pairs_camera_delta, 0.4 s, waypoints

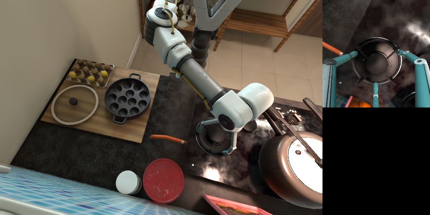R 233 114 699, -2 45 89, 98 20 -7, 138, tips 0 -73 201, 68 38 201, -66 36 201. Base. Camera 759, 2 -46 -89

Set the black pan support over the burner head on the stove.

position x=+0 y=+1 z=+4 rotation rx=-0.2 ry=+0.1 rz=+0.5 grip=+31 thumb thumb_x=+0 thumb_y=-18 thumb_z=-1 index index_x=+12 index_y=+8 index_z=-2 middle middle_x=-14 middle_y=+10 middle_z=-2 | base forward=+0 left=+0 turn_left=+0.0
